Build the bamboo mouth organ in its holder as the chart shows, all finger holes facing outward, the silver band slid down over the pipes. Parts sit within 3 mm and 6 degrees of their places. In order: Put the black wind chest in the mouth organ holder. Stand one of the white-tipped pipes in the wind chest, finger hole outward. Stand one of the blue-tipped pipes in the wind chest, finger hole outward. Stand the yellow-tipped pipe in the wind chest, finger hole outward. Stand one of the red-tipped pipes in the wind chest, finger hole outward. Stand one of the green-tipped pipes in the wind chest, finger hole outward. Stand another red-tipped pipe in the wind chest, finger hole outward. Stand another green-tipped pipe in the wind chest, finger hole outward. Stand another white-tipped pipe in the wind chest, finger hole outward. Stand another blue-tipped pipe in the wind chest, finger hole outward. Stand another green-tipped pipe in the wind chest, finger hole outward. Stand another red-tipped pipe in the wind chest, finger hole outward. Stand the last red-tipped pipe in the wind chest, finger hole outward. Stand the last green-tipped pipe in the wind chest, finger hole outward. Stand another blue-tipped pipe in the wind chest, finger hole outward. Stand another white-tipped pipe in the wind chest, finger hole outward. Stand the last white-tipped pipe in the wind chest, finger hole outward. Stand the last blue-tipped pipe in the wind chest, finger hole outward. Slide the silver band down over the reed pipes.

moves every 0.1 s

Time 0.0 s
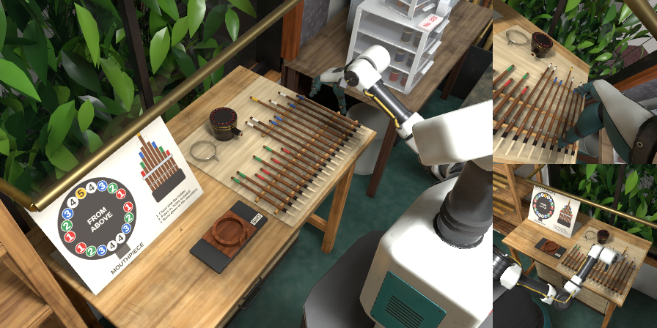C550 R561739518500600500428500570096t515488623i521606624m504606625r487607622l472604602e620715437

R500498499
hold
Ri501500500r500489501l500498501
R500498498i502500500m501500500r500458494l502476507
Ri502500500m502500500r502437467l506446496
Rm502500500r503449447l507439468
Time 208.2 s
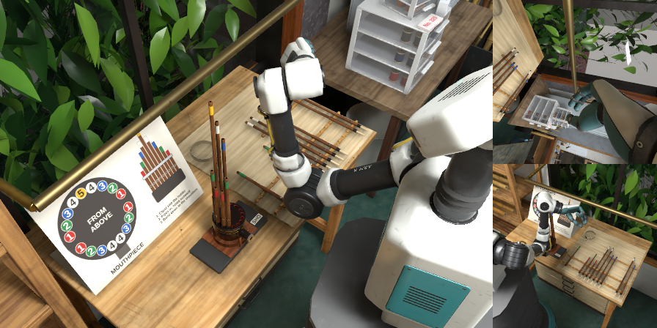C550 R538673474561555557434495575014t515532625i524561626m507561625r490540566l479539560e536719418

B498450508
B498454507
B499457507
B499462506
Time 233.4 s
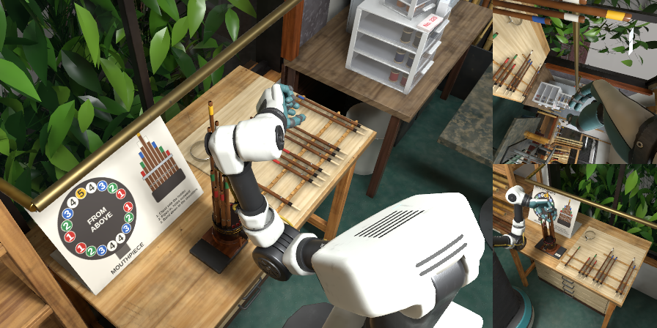C550 R527673436573549548447497585013t515533625i523561625m506561625r490540566l479539560e519720379

B496447512
R500498499 B496446512
B496444512
B496444512
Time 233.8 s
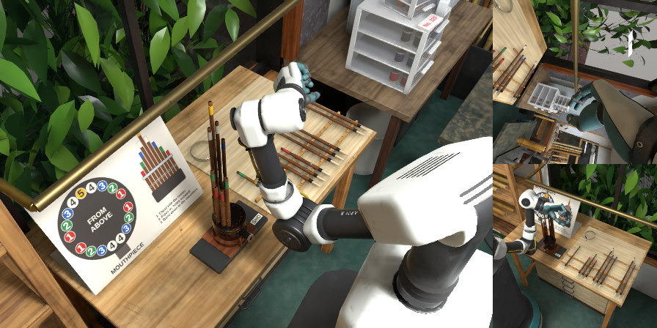C550 R536672454571549551444497583013t515533625i523561625m506561625r490540566l479539560e530720397

B496444512
B496444512
B496443513
B496443513
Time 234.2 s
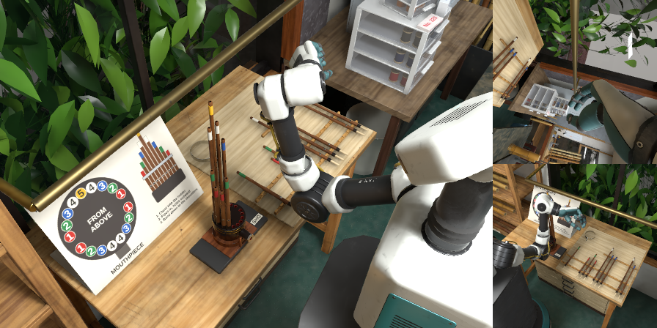C550 R545672474569549553441497580013t515533625i523561625m506561625r490540566l479539560e541720416

B496444512
B496446512
B496445512
B496448511
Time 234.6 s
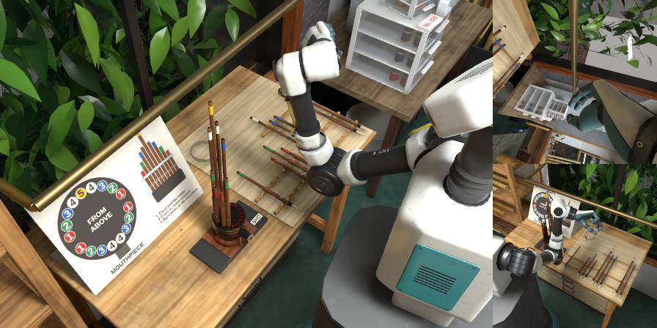C550 R554672493567549556438497578013t515533625i523561625m506561625r490540566l479539560e552720435

B496450511
B496452511
B497454510
B497456509
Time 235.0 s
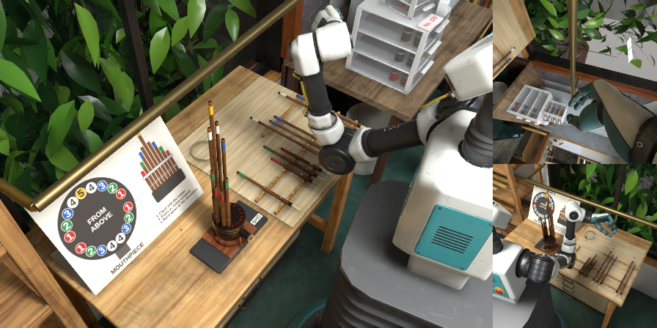C550 R560672510565549558435497576013t515533625i523561625m506561625r490540566l479539560e560720452

B497459509
B497462509
B497464508
B497468507
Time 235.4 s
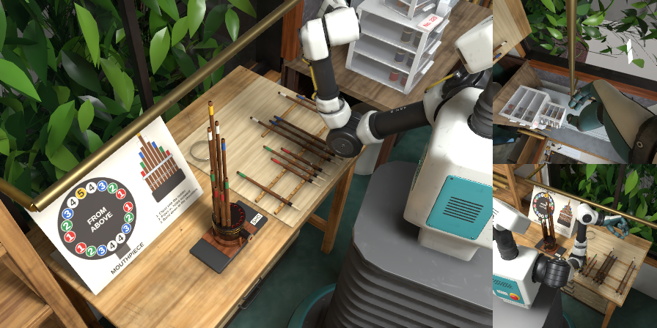C550 R565673524564549559433497574013t515533625i523561625m506561625r490540566l479539560e566720466

B498472506
B498475505
B498479505
B498483504
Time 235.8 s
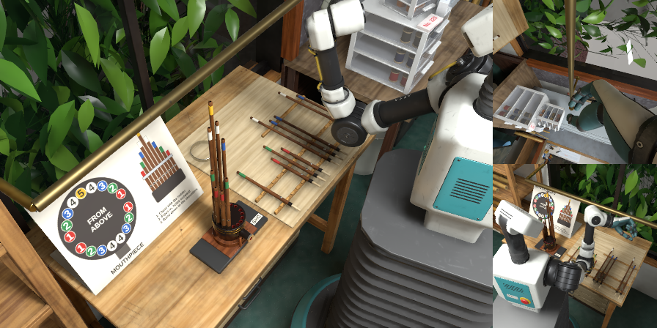C550 R568673533563549561432497573013t515533625i523561625m506561625r490540566l479539560e570720475

B499486503
B500490502
B500494501
hold
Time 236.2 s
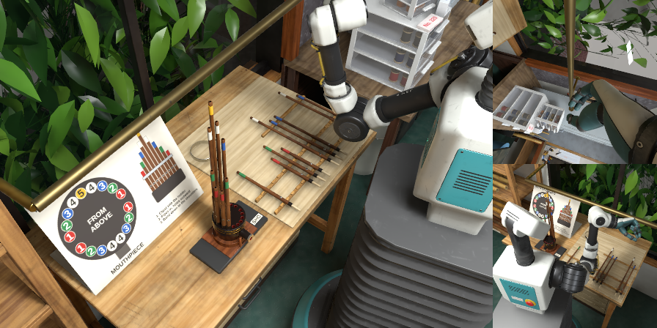C550 R569673537563549561432497573013t515533625i523561625m506561625r490540566l479539560e572720479

hold
R494507502498496499500
R486517508495491498500
R478527513493486497500
